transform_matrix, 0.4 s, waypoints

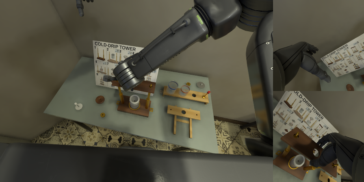R 418 32 263, 1 1 -100, 98 -18 1, 51, tips 12 7 105, 20 70 105, 5 71 105, -9 36 47, -18 35 43. L 537 189 517, 0 0 -100, -100 0 0, 81, tips 13 10 103, 18 -89 104, 3 -90 105, -11 -90 102, -24 -88 86. Base. Head 3 59. Camera 122 5 680, 52 3 -85, 5 -100 0
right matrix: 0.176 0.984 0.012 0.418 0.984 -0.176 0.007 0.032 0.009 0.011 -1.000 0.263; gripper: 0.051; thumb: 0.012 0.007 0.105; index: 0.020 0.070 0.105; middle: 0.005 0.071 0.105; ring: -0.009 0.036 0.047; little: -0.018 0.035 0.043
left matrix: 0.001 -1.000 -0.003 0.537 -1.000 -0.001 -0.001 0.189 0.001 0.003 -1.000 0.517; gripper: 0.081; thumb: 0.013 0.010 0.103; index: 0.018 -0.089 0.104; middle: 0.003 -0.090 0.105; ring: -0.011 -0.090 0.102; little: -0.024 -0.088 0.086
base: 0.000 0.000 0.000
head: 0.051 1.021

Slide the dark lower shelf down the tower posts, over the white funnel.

right matrix: 0.176 0.984 0.012 0.417 0.984 -0.176 0.007 0.032 0.009 0.011 -1.000 0.199; gripper: 0.036; thumb: 0.014 0.029 0.102; index: 0.019 0.059 0.104; middle: 0.005 0.060 0.103; ring: -0.009 0.035 0.047
left matrix: 0.001 -1.000 -0.001 0.537 -1.000 -0.001 0.000 0.190 0.000 0.001 -1.000 0.517
